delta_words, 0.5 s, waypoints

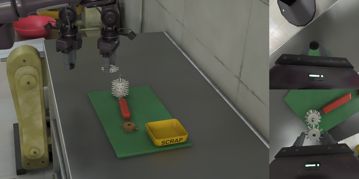R -74 740 1562, -1 100 0, -24 0 -97, 67. L -225 736 1560, 0 100 0, 43 0 91, 30. Base. Camera 872, 1 47 88, 100 -3 0

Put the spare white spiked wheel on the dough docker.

R right 36 down 4 near 9 close 10 L right 0 close 29 B500500500
